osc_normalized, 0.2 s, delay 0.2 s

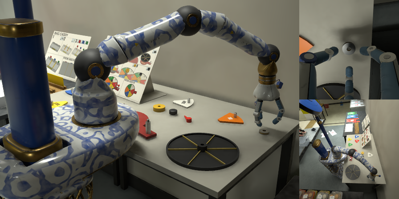R 590 -335 56, 4 -3 -100, -59 -80 1, 54, tips 0 -35 147, 30 17 147, -30 18 147. Base. Camera -546 -812 576, 68 64 -35, 68 -73 -2

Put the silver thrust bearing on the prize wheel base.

[0.000, -0.001, -0.006, 0.001, 0.000, 0.007, 0.24, 0.000, 0.000, 0.000, 0.000, 0.000, 0.000, 0.000, 0.000, 0.000, 0.000, 0.000, 0.000]
